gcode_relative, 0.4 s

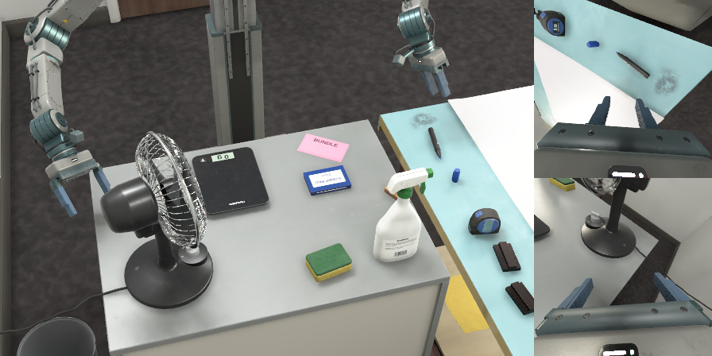R 597 -501 946, 73 31 -61, 59 -73 34, 110. L 429 467 952, 40 32 -86, -86 -20 -47, 45. Camera 1860 -354 2239, -68 16 -71, 24 97 -2

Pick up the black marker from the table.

T2 G91 G1 X5.1 Y-2.1 Z-19.6 A-10.9 B-1.1 C12.5 S44.8
